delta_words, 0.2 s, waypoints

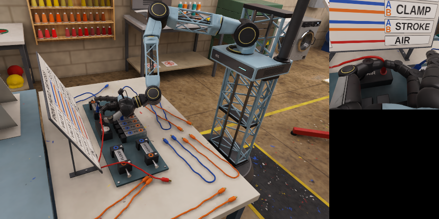R -259 654 923, -90 32 -29, -31 -1 95, 0, tips 0 -14 158, 30 113 166, 0 8 160, -30 116 165. Base. Camera 746, 4 54 84, 100 -8 0

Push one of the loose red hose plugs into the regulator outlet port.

R left 1 down 14 cw 1t500518489i500489507m500473480r500492505 B500500500
